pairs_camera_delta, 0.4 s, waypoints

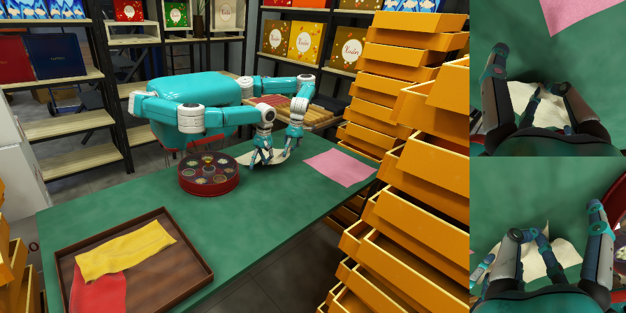R 116 14 1082, 0 86 51, -78 -33 54, 0, tips 0 -23 125, 76 0 122, 0 -16 116, -78 0 121. L 271 -37 1191, -3 85 53, 80 34 -50, 0, tips 0 0 122, 75 0 122, 0 -13 122, -75 0 122. Base. Camera 648, 4 -85 -52

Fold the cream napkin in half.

R: position x=+6 y=-20 z=-32 rotation rx=-1.4 ry=+3.3 rz=-1.0 thumb thumb_x=+0 thumb_y=+32 thumb_z=-21 index index_x=+0 index_y=+0 index_z=+0 middle middle_x=+0 middle_y=-23 middle_z=-26 ring ring_x=+0 ring_y=+0 ring_z=+0 | L: position x=+11 y=-12 z=-35 rotation rx=-0.9 ry=+3.7 rz=+1.4 thumb thumb_x=+0 thumb_y=-23 thumb_z=-20 index index_x=+1 index_y=+0 index_z=+0 middle middle_x=+0 middle_y=+34 middle_z=-28 ring ring_x=+0 ring_y=+0 ring_z=+0 | base forward=+0 left=+0 turn_left=+0.0
